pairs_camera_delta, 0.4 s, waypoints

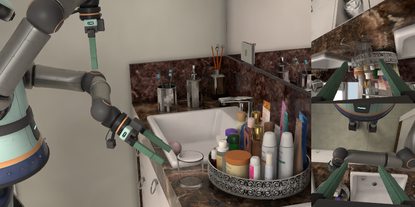R -193 -129 1313, 5 96 29, -16 -28 95, 80. L 25 151 1244, 82 57 -6, 26 -28 92, 80. Camera 600, -5 -96 -29

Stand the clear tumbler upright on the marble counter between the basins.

R: position x=+0 y=+0 z=+0 | L: position x=-10 y=-18 z=-2 rotation rx=+0.1 ry=-0.1 rz=+0.0
